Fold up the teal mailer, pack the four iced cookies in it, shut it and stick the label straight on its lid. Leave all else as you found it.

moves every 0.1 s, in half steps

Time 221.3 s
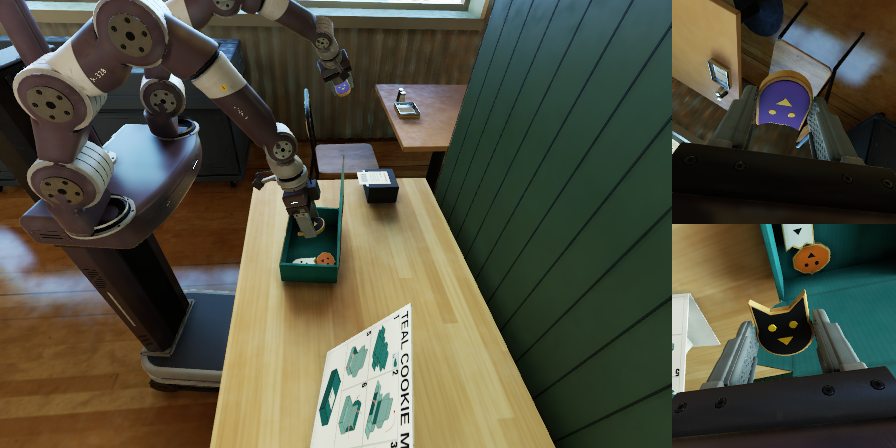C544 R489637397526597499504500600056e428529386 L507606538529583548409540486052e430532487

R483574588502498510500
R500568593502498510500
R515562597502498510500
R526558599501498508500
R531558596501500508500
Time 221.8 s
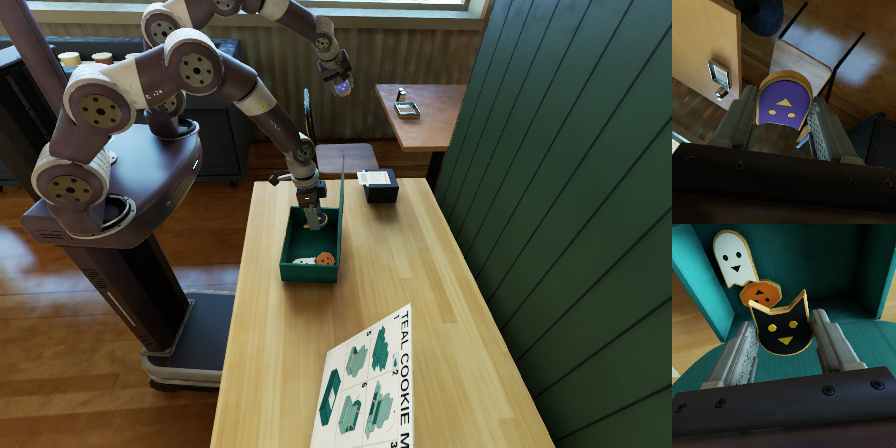C544 R492655422517598499502501600056e438545402 L508606538529583548409540486052e430532487

R532562588501500508500
R525576561
R519588529
R514594510502498500500
R512588500
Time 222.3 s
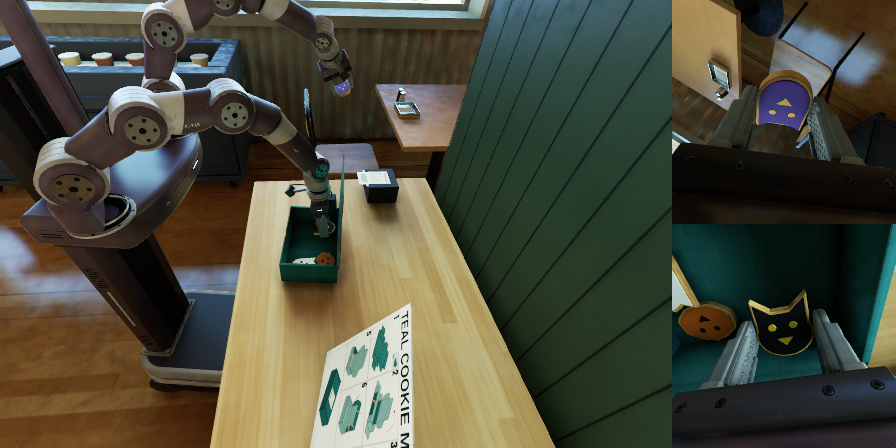C544 R497677434513599499502501600056e446569412 L507606538529583548409540486052e430532487

R510568496
R506546497
R502522498
hold
hold
hold
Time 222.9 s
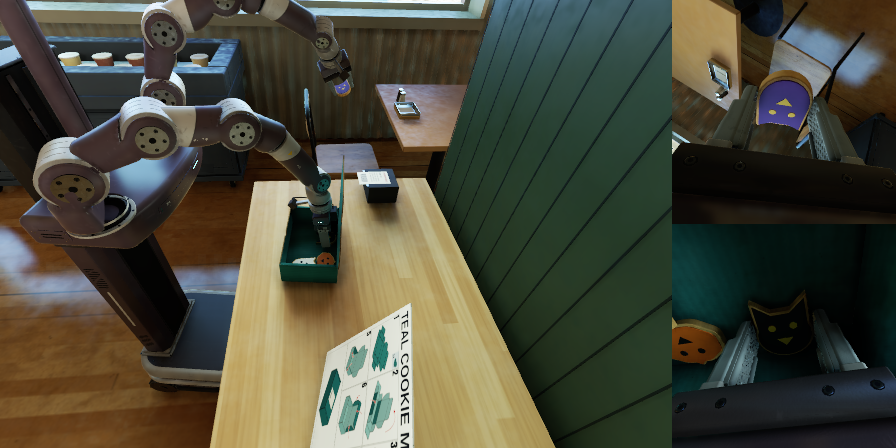C544 R499686434514599499502500600056e448579412 L507606538529583548409540486052e430532487

hold
R500498500
R500498500500500500509 L492508479500510502500
L486528444503528508500
R495480497 L479544414506542511500
R491452497 L474552399506550513500
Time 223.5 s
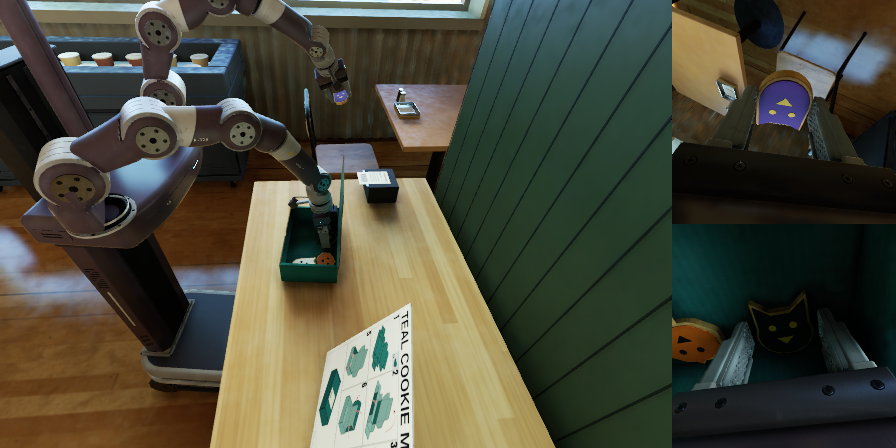C544 R499685434514599499502500600065e448578412 L505612529533583544407536503052e427531484

R489420498 L473554395504552513500
R486394498 L473556395504552513500
R480396477 L473558393504554513500
R469428436 L471558391505554515500
R460464401 L471558391505554515500
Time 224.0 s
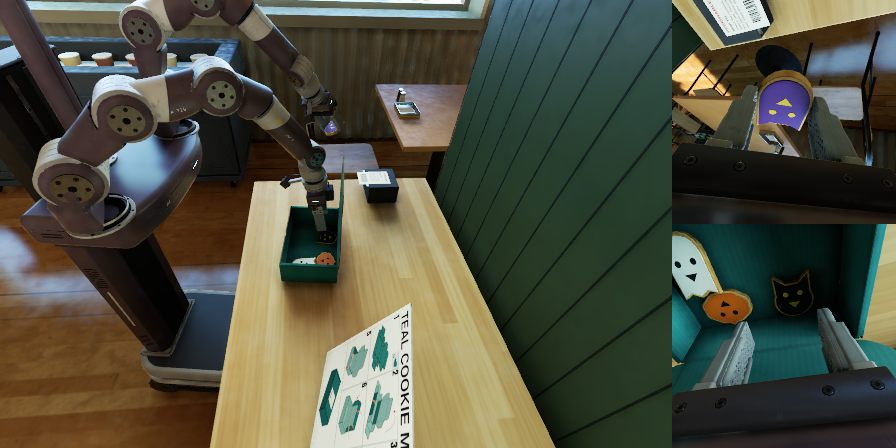C544 R494663428514599500502500600065e443556407 L499627501540586530415523548052e424531476

R458484386 L473558391504554513500
R456496380 L473558391504554513500
R456500380 L471560393504554513500
R458500386 L469560394504554513500
R462500399 L469558394504554513500
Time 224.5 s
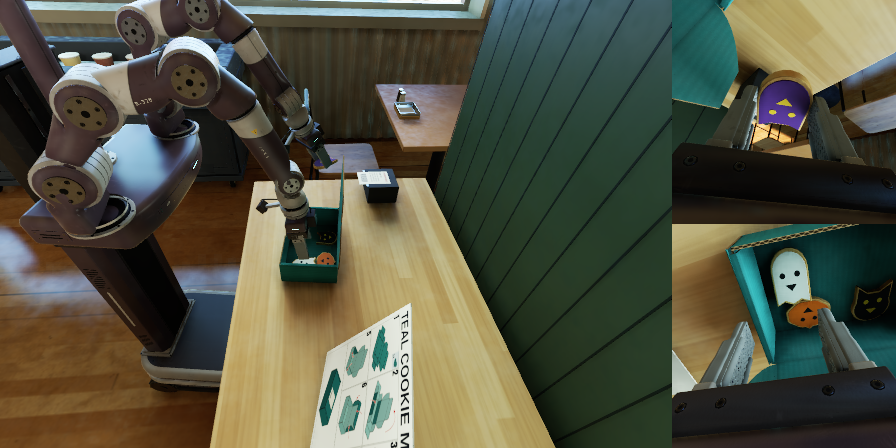C544 R484661401514599500502500600065e440545390 L493642476541590516443511581052e426536467

R473500428 L469558394505554515500
R486500464 L467560394505554515500
L470560398504552513500
R498498500500500500500 L471564402504550511500
R498498500 L472572422504540510500
